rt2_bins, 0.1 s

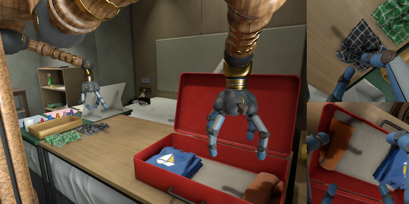R 421 -587 219, 0 0 -100, 32 95 0, 162, tips 0 -91 179, 90 0 179, 0 91 179, -90 0 179. L 545 395 179, 0 1 -100, -100 -3 0, 26, tips 0 23 179, 146 0 157, 0 -23 179, -146 0 157. Base. Camera -184 -768 502, 75 63 -23, 64 -77 -4

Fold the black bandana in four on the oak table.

0 127 134 128 128 128 127 62 128 132 128 124 128 128 128 124 128 133 128 128 130 128 128 127 128 131 203 128 132 128 128 128 128 128 124 128 128 128 128 128 128 128
